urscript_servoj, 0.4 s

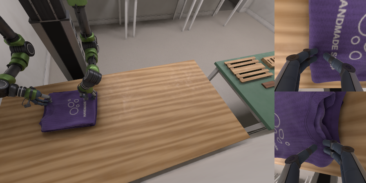R joints 7 -12 113 58 -96 100, 399 -121 876, 3 31 -95, -11 -95 -31, 14, tips 0 -16 145, 12 15 146, -12 16 147. L joints -1 -4 109 42 -105 96, 428 145 865, 0 0 -100, -11 -99 0, 14, tips 0 16 146, 12 -15 146, -12 -15 146. Torso joints 669. Base. Camera 924 282 1663, -49 22 -84, 29 95 8
servoj([0.1170, -0.2033, 1.9725, 1.0193, -1.6781, 1.7396]) # right
rq_move(226) # right
set_thumb([0.000, -0.016, 0.145]) # right
set_index([0.012, 0.015, 0.146]) # right
set_middle([-0.012, 0.016, 0.147]) # right
servoj([-0.0166, -0.0626, 1.9007, 0.7248, -1.8340, 1.6693]) # left
rq_move(226) # left
set_thumb([0.000, 0.016, 0.146]) # left
set_index([0.012, -0.015, 0.146]) # left
set_middle([-0.012, -0.015, 0.146]) # left
set_torso([0.669])
set_base([0.000, 0.000, 0.0000])

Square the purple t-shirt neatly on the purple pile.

servoj([0.1164, -0.2049, 2.0118, 1.0229, -1.6972, 1.7722]) # right
rq_move(225) # right
set_thumb([0.000, -0.016, 0.146]) # right
set_index([0.012, 0.016, 0.146]) # right
set_middle([-0.012, 0.015, 0.147]) # right
servoj([-0.0170, -0.0612, 1.9171, 0.7292, -1.8477, 1.6831]) # left
rq_move(224) # left
set_thumb([0.000, 0.017, 0.145]) # left
set_index([0.012, -0.015, 0.147]) # left
set_middle([-0.012, -0.016, 0.147]) # left
set_base([0.000, 0.000, 0.0006])
